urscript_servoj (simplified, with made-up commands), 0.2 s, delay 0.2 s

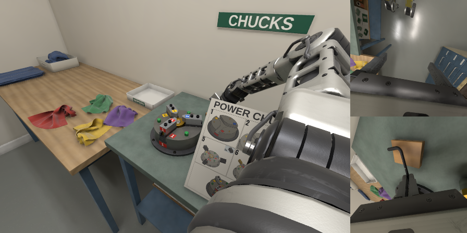R joints 1 102 -50 72 -22 26 40, 343 -679 911, 51 -7 -86, -83 22 -51, 5. L joints 154 38 -118 95 138 -103 50, 357 188 1307, 0 0 -100, 0 100 0, 110. Torso joints 468. Base. Head -53 36. Camera 93 -70 1358, 49 -65 -58, -79 -61 0
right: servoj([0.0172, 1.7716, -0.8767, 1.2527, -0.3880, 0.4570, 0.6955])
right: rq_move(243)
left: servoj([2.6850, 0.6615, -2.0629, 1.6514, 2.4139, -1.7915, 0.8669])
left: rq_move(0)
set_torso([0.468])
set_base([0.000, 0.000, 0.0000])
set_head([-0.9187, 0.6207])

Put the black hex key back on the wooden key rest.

right: servoj([-0.0058, 1.7367, -0.8532, 1.2271, -0.4106, 0.4546, 0.7204])
right: rq_move(254)
set_head([-0.9175, 0.6205])
